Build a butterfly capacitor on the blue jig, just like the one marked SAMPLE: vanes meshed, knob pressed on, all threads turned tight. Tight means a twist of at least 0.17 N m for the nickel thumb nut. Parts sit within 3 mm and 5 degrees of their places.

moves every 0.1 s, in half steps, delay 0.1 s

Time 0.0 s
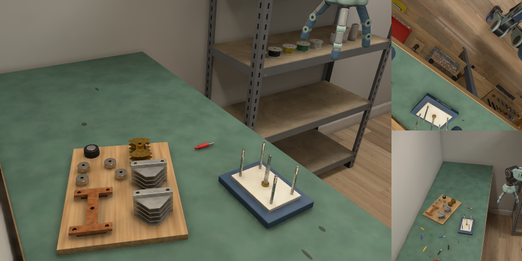C531 R583564458500600500567500426142t500418647i571541647m429541647e661475430

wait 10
B500499500
B501497500
B502494500
B503491500
B504487500
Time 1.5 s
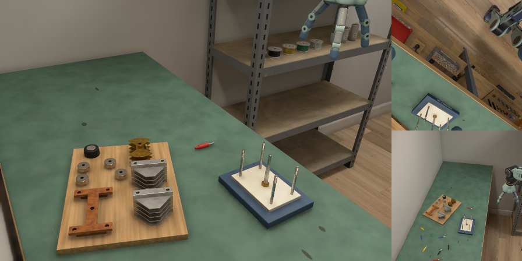C531 R582564459500600500567500426142t500418647i571541647m429541647e660475431

B505484500
B506482500
B507480500
B508477500
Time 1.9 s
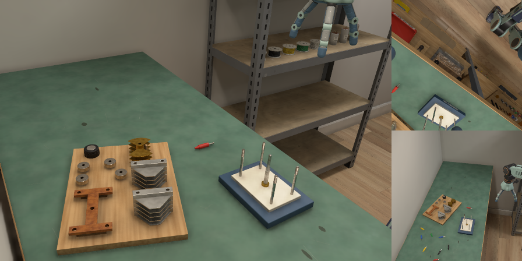C531 R576564462500600500567500426142t500418647i571541647m429541647e654475434

B509474500
B509471500
B510469500
B510468500
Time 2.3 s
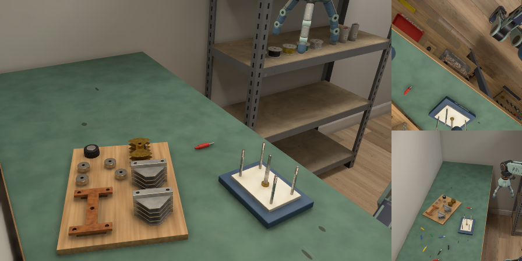C531 R566564468500600500567500426142t500418647i571541647m429541647e644475440

B511467500
B512465501
B512463501
B512462500
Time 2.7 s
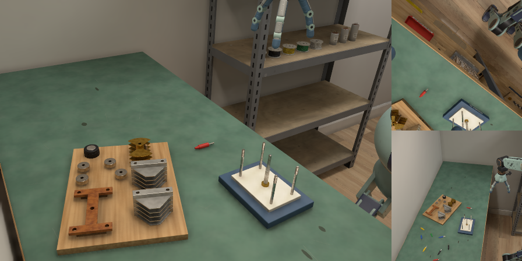C531 R553564475500600500567500426142t500418647i571541647m429541647e631475447

B512462500
B513461500
B513462500
B513462500
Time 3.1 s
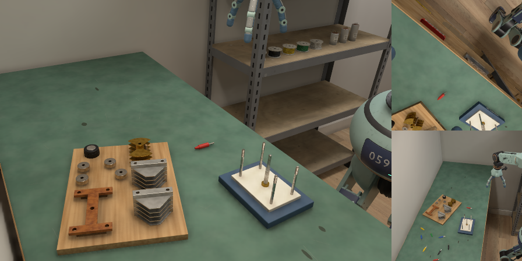C531 R537564484500600500567500426142t500418647i571541647m429541647e615475456

B512462500
B512462500
B513462500
B512463500
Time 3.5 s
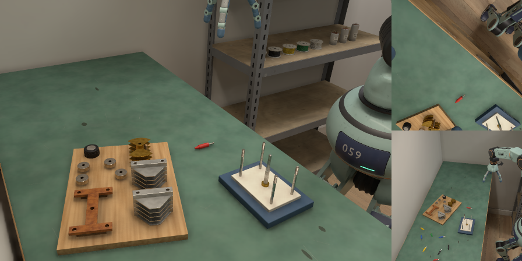C531 R522564493500600500567500426142t500418647i571541647m429541647e600475465

B511465500
B511467500
B511468500
B510470500
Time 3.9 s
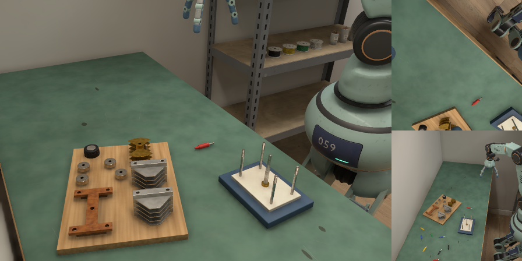C531 R507564501500600500567500426142t500418647i571541647m429541647e585475473

B509472501
B508474501
B508476500
B507478500
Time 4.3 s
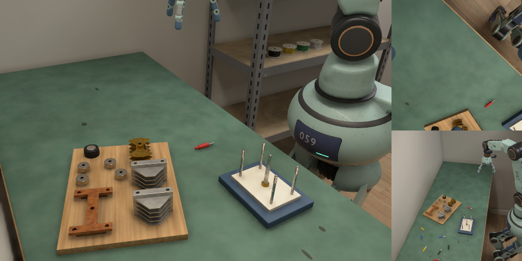C531 R495565508500600500567500426142t500418647i571541647m429541647e574475480

B506482500
B505486500
B504488500
B503491500
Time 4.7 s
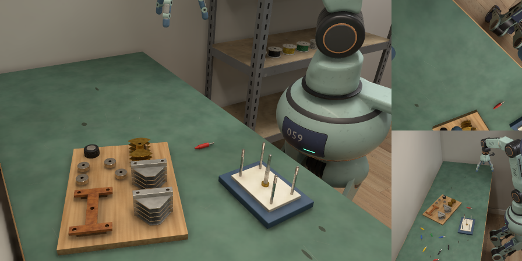C531 R488565512500600500567500426142t500418647i571541647m429541647e566475484

B502494500
B501497500
hold
hold
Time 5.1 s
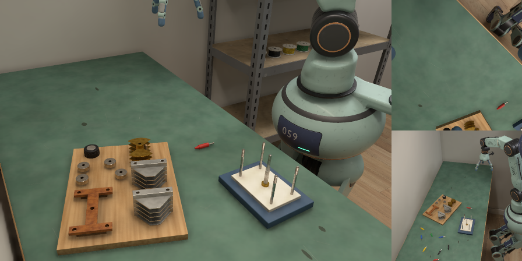C531 R485565513500600500567500426142t500418647i571541647m429541647e563475485

hold
hold
R501500482t500507500i494497500m506497500
R500500459t500512500i490494500m510494500
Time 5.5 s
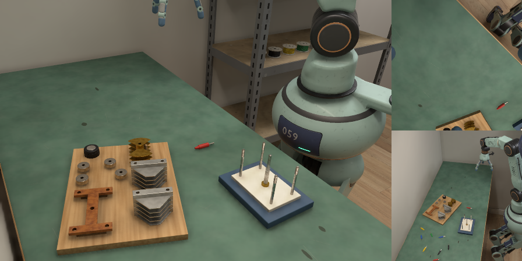C531 R485565513500600500567500426142t500418647i571541647m429541647e563475485

R500500423500502500500t500511500i490494500m510494500
R498500392500504500500t500509499i491495499m509495499
R499500374500506500500t500506500i491495500m508495500
R499500366498506500500t500505500i496498500m503498500
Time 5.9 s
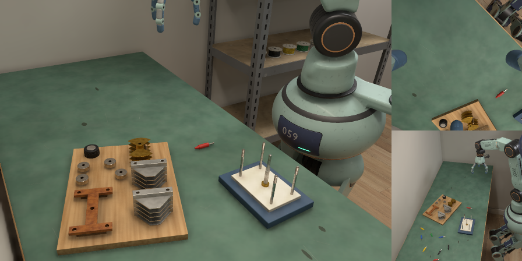C531 R485565494500600501566501425118t500432647i558533647m442533647e566475482

R498498362498506500500t500506500i496498500m504498500
R499500364498506500500t500502501i490494500m510494500
R498504362498508500500t500499500i498499500m502499500
R498510362t500499500i498498500m502499500
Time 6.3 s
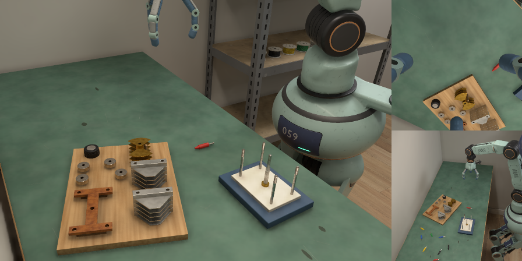C531 R484565464500600501562501422103t500437647i550529647m450529647e566475477

R500530370498504498500t500502500i504502500m497502500
R500546382496504499500t500503500
R498544411496504501500
R498532445
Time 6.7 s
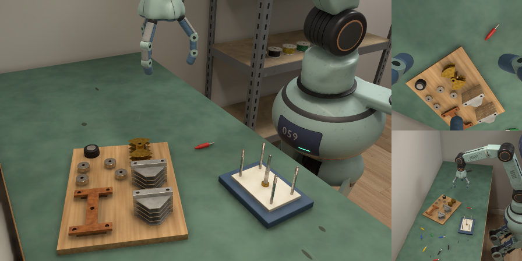C531 R483572437500600501559501420105t500438647i552530647m448530647e559479470

R499518476
R501506494
hold
hold
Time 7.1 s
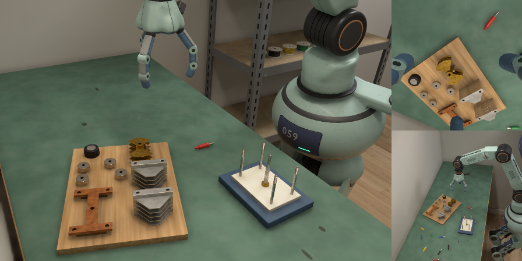C531 R483575432500600500559500419106t500439647i553530647m448530647e557481467

R497510486500504500500t500506500i495498500m504497500
R496520468500512498500t500512500i490495500m510494500
R495538440498520498500i490495500
R494552416496528499500t500508500i490494500m510495500
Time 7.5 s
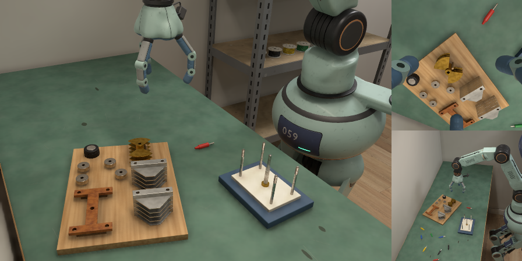C531 R483578427501600500554500416092t500447647i547527647m453527647e555482465

R491560398496536499500i490494496m510494495
R492562392496540499500t500503500i490494493m510494492
R492564404496536499500t500507496i490494489m510494489
R495564428496526501500t500512491i490494489m511494490
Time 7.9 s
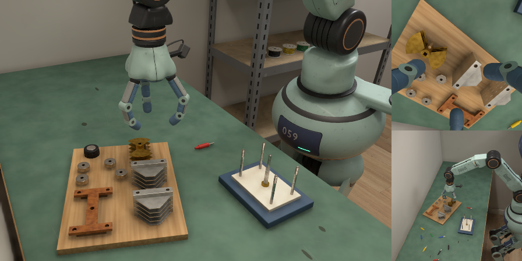C531 R481591405501600498529497404068t500453647i534520642m466519641e546492454

R496562458496516501500t500512489i490494492m510494493
R498556480t500512489i491495496m509495496
R499542492498502500500t500509494i498499499m503499499
R500526498t500507497i497498500m503499500
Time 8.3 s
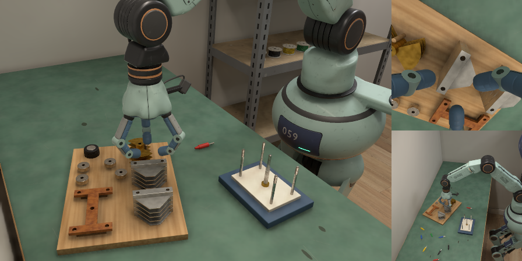C531 R480604396501600496519496402041t500468635i523513633m477513633e540500447

R500512500t500505499
Rt500496502i496498498m504498498
Rt500504497i488493493m511493493
Rt500503499i499500500m500499500
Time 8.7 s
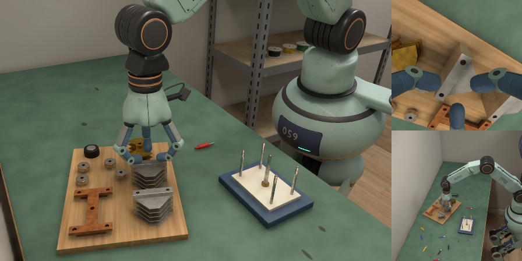C531 R480607396501600496519496402034t500471634i520512632m480512632e539501446

R500502500i502501502m497501502
R500512500
R500522500
R500522500
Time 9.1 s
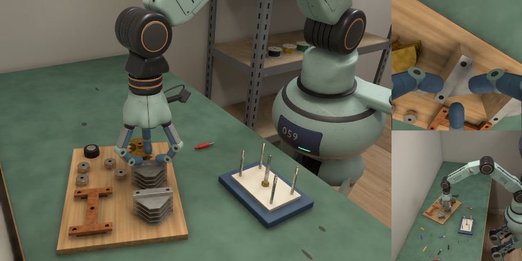C531 R480608396501600496519496402031t500476632i520512632m480512633e539502446

R500520500
R500514500
hold
hold
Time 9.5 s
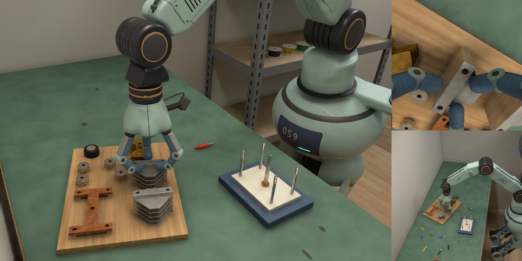C531 R480612396501600496519496402032t500476633i520512633m479512633e538504445

R500500500
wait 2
Rt500505500i496497500m505498500
R500502500
Ri495497500m505497500
Rt500503500i495498500m505497500
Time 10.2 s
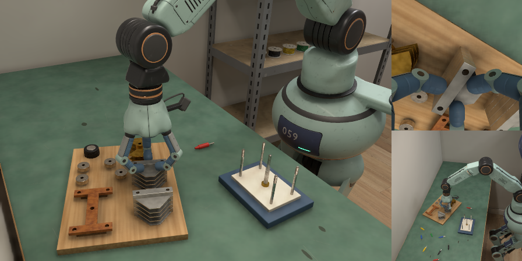C531 R480612396501600496519496402024t500480633i517510633m483510633e538504445

Rt500498500i495498500m504497500
Rt500498500i495497500m505497500
Ri495497500m500500499
Ri495497500
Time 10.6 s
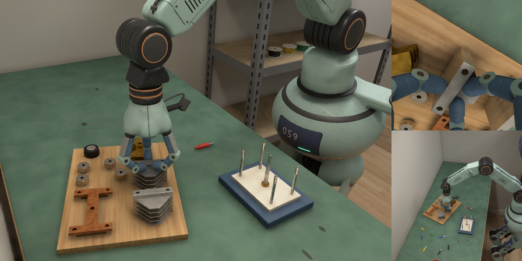C531 R480612396501600496519496402018t500479633i512507633m487507633e538504445

Ri495497500
Ri495497499
R500500500i495496499
Rt500502499i499498498
Rt500505498i497497496m503498498
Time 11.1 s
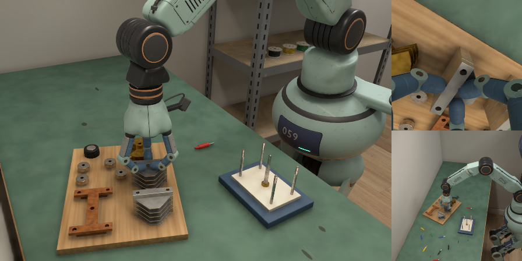C531 R480612396501600496519496402016t500478633i507506633m486508632e538504445

Rt500506497i495496495m505497497
R500490500
R500474500t500505498m504498498
R511452502
